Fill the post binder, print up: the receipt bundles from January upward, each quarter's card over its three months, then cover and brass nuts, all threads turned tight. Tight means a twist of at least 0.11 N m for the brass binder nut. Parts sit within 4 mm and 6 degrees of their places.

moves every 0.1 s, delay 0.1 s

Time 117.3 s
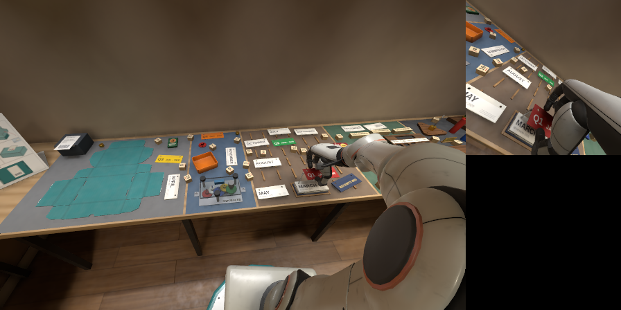C544 R584643369506600504490496599030t522532658i523601659m509564589r486561580l469559573e537535256

R495500499
R494499498500500499500
R494500498t501508497
R496501499
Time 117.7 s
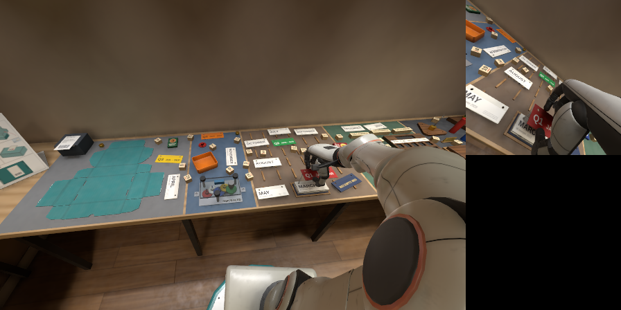C544 R581643369508600504490496599030t522532658i523601659m509564589r486561580l469559573e536536254

R499502501499500500500
R500503502
R501504502
R501504501
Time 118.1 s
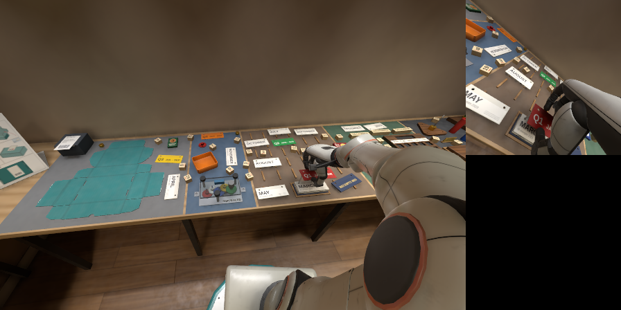C544 R581645369508600503490497599029t523532657i523601659m509564589r486561580l469559573e537536255

R500504499
R500504499
R500504499
R500502500
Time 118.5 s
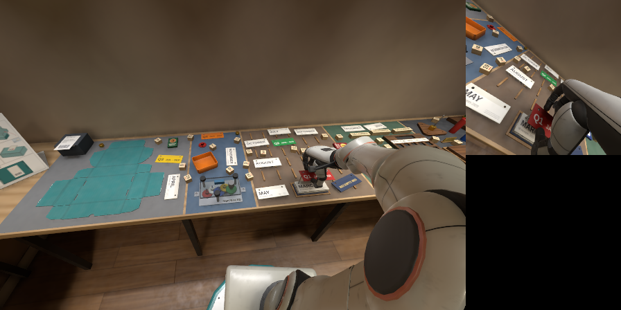C544 R581647369507600503490497599029t523532657i523601659m509564589r486561580l469559573e537535256

hold
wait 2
R500501500500500499500
R500503499501500497500
R500505499501500496500
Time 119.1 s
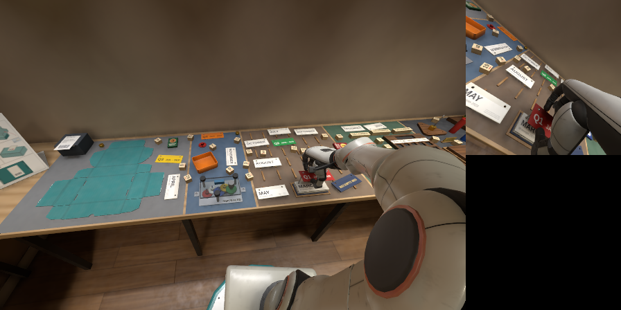C544 R581647369509600504490497599030t523532657i523601659m509564589r486561580l469559573e537536255

R499505499500500497500
R499505499500500497500
hold
R500500500
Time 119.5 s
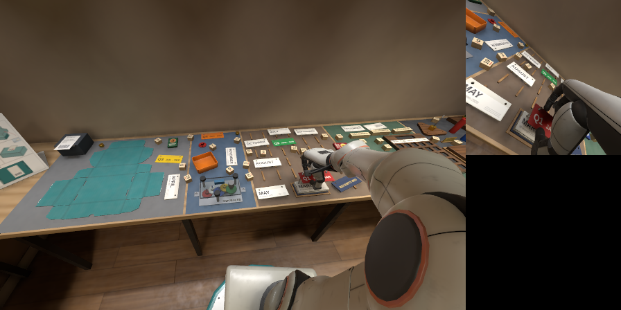C544 R581649369514599504490497599029t523532657i523601659m509564589r486561580l469559573e537536255

hold
R500500500
R500501500
R500504499
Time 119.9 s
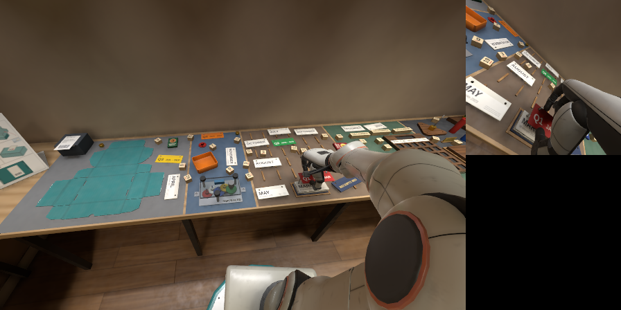C544 R581650369514599504490497599029t523532657i523601659m509564589r486561580l469559573e537536255

R500509499
R500514499
R500517500
R500519500
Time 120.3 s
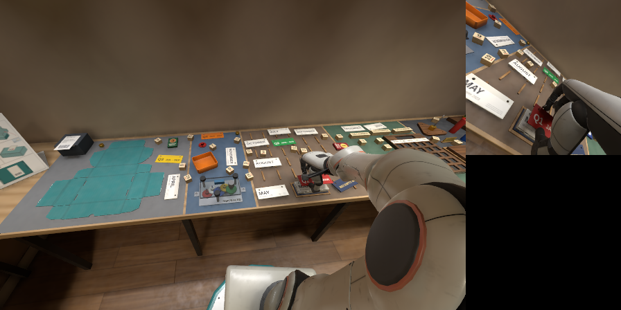C544 R581655369514599504490497599029t523532657i523601659m509564589r486561580l469559573e539535258

R500520499
R500516499
R500511499
R500506500
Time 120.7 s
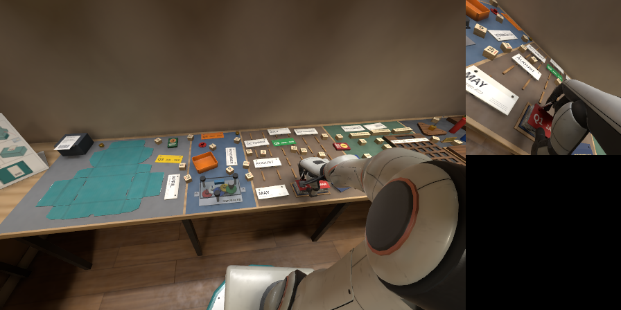C544 R581663369514599504490497599029t523532657i523601659m509564589r486561580l469559573e542535263

R500503500
R500502500
R500501500
R500501500
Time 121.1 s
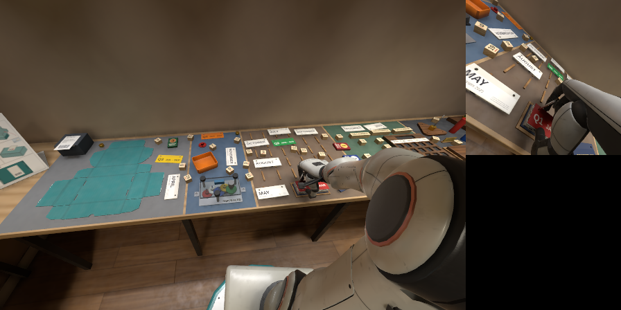C544 R581664369514599504490497599029t523532657i523601659m509564589r486561580l469559573e542535264

hold
hold
R500498499t500506498i500494498
Rt500503499i500497499
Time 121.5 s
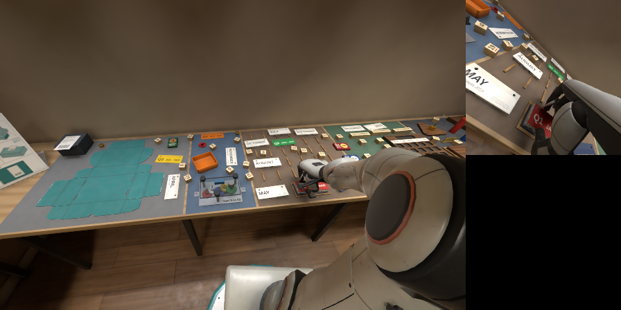C544 R581664369514599504490497599030t523532657i523601659m509564589r486561580l469559573e542535264

R500498500t500500501i500500501
R500497500t499499502i500501503
R500495500t498499503i499502504
R500493500t497497504m500499504r500499502l500499502
